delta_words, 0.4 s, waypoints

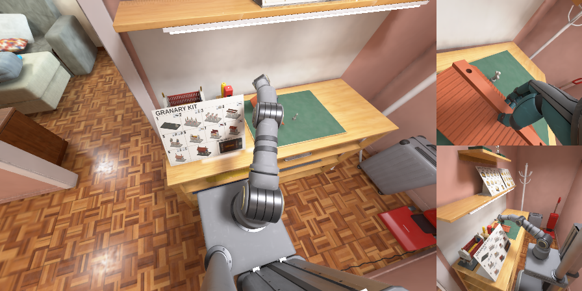R 307 624 679, -1 100 5, 97 0 25, 17, tips 13 25 104, 17 55 105, 3 55 104. Base. Head -15 58. Camera 717, 0 85 53, 100 0 0

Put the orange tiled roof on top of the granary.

R left 39 up 169 near 32 tipnear 1 ccw 19 tipright 1 close 15t501518494i500487496m501495499 B500500500
